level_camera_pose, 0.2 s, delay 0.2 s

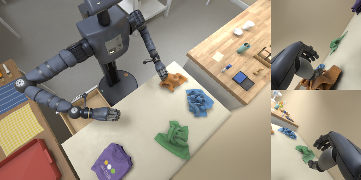R -110 787 170, 65 76 -1, 76 -65 -2, 44, tips 15 17 124, 21 76 125, 4 76 125, -13 77 121, -28 79 109. L 243 953 507, 45 59 -68, 8 73 68, 31, tips 15 -24 124, 21 -70 125, 4 -69 125, -13 -70 122, -28 -72 110. Base. Camera 1839, 2 92 38, 100 -2 0
R472697292565576499576435498044t500500500i500500500m500500500r500500500l500500500 L561738377545559432508573568031t500500500i500500500m500500500r500500500l500500500 B500500500

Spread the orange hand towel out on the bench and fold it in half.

R473697292l500499500 L561743382550553432513573567030
